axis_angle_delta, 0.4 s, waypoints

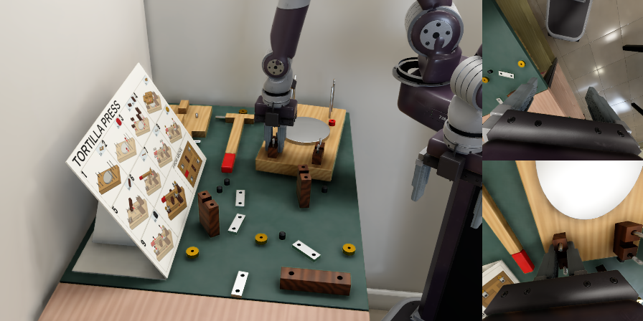R 229 -459 918, 0 0 -100, -46 89 0, 21. L 351 14 1056, 0 0 -100, 0 100 0, 94. Base. Camera 1078 224 1602, -60 -57 -56, -68 73 -1

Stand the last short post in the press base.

right position: -0.1 0.0 0.0; gripper: 3.6
left position: 0.0 0.0 0.0; rotation: -0.78 -0.61 0.09 0.1
base: 0.0 0.0 0.0
